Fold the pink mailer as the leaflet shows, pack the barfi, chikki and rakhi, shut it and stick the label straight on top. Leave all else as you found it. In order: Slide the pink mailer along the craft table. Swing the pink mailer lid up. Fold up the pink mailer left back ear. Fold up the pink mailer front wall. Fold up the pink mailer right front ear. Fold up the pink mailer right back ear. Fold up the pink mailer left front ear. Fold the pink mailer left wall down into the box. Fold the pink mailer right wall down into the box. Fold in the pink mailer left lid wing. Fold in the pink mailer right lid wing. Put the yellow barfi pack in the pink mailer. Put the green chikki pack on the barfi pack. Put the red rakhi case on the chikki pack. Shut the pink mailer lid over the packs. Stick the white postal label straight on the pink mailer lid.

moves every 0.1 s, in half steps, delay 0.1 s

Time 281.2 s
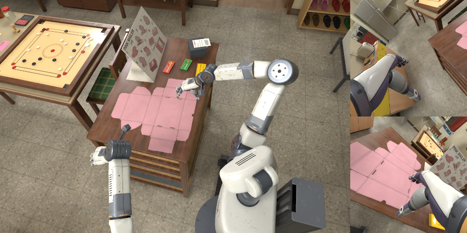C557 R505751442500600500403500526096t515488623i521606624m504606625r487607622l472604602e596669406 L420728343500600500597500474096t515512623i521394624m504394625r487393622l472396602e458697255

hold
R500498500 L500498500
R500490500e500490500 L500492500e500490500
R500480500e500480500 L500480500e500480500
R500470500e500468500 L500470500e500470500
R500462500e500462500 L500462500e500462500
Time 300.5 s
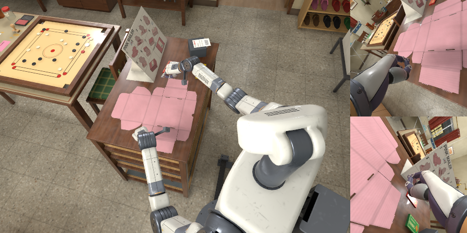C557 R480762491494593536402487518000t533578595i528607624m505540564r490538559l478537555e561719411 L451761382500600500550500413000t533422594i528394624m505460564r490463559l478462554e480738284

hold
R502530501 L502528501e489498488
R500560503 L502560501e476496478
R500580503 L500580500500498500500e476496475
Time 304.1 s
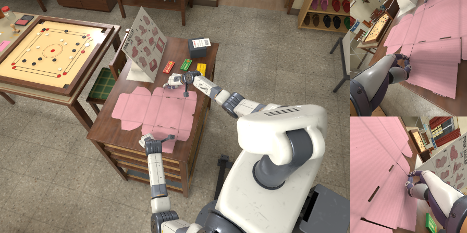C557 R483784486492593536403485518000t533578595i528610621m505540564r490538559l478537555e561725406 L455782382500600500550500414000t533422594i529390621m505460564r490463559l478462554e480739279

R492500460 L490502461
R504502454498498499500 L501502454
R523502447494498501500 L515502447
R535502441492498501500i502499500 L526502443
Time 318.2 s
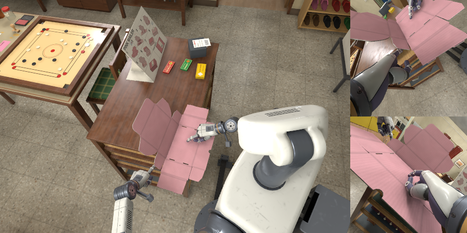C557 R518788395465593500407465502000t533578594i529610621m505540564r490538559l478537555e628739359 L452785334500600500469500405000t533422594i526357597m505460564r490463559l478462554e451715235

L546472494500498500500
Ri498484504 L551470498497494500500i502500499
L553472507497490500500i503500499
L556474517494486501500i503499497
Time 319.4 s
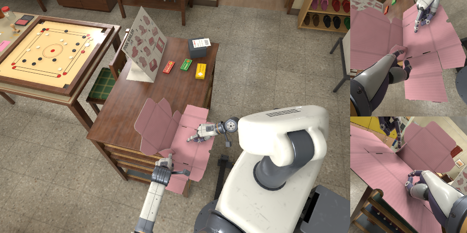C557 R518788395465594500407465502000t533578594i529610621m505540564r490538559l478537555e628739359 L480775345502599488509488401000t533422594i525361601m505460564r490463559l478462554e459727247

L508530550497468500500i502492491
Ri498484504 L501522534499478502500i505495494
L499510517i507496495
Li508497495
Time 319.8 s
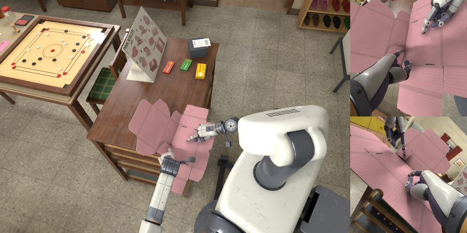C557 R518788395465594500407465502000t533578594i529610621m505540564r490538559l478537555e628739359 L483779354505599486530486406000t533422594i527356596m505460564r490463559l478462554e465733257

Li506497494
Li501496494
Li495496494
Ri498485505 Li489496494
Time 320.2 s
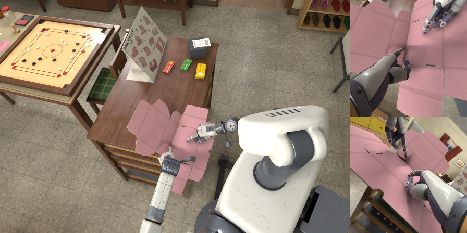C557 R518788395465594500406465502000t533578594i529610621m505540564r490538559l478537555e628739359 L483779354504599487530486406000t533422594i533353592m505460564r490463559l478462554e465733258

L498500499500502500500i489496494
L498490480500512500500i489496493
L495478462500526500500i495497494
L484478453501534498500i503500500
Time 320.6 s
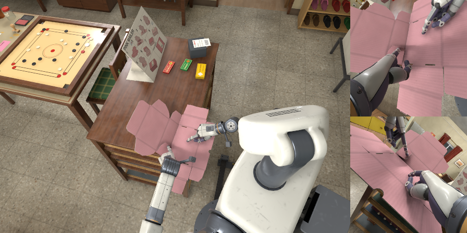C557 R518788395464593500407464502000t533578594i529610621m505540564r490538559l478537555e628738359 L483778351503599487525486404002t533422594i519349586m505460564r490463559l478462554e463731254

L474484456504536498500i511505508
L465494461506536499500i510510513
L461500463508536499500i505508510
Ri498485504 L455506463510536498500i499504505
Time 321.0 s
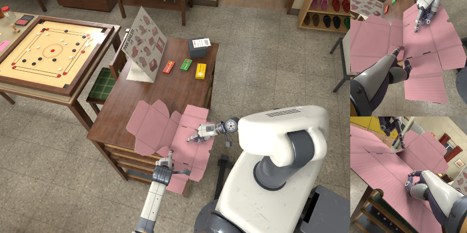C557 R518788395464593500407464502000t533578594i529610622m505540564r490538559l478537555e628738359 L478775342500599489501489401000t533422594i529355595m505460564r490463559l478462554e456723242

L451510462510536498500i498500500
L451514462510534498500
Ri499484504 L460512460510526498500
L488494441501512498500
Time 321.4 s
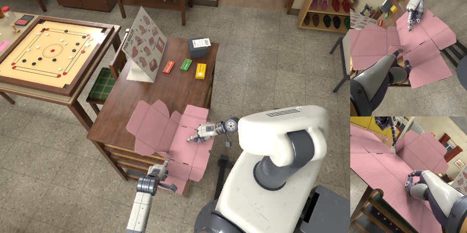C557 R518788394465593500407465502000t533578594i528610621m505540564r490538559l478537555e628738359 L470776336499600496479496402000t533422594i527357597m505460564r490463559l478462554e453717234

L519472430493502502500e498464442
L541446456490498502500e494472469
Ri498485504 L548430498
L547422531497498500500
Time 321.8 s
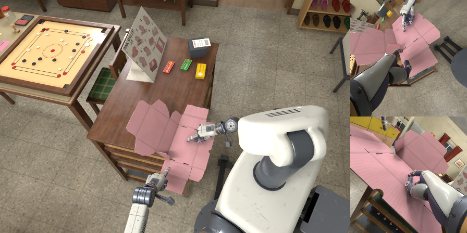C557 R518788394465594500407465502000t533578594i529610621m505540564r490538559l478537555e628739359 L473769324499600494475494403000t533422594i527357597m505460564r490463559l478462554e452710225

L541426541
R503522500 L527452530
R503522500
hold
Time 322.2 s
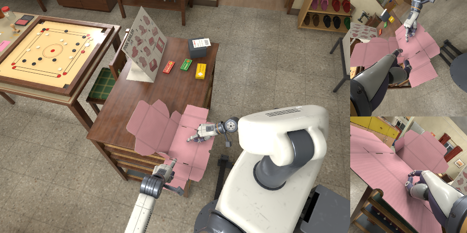C557 R518788395464593500407464502000t533578594i529610621m505540564r490538559l478537555e628739359 L480757330498600493475493403000t533422594i527357597m505460564r490463559l478462554e450711232

hold
hold
Li501515515
Li502530523
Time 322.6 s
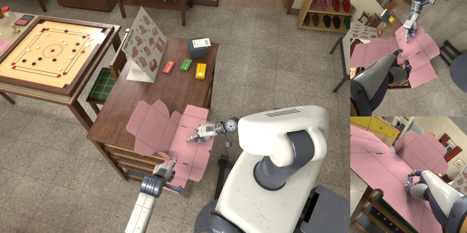C557 R518788395464593500407464502000t533578594i529610621m505540564r490538559l478537555e628739359 L480757330498600493475493403000t533422594i527357597m505460564r490463559l478462554e450711232

hold
hold
Li500508504
hold
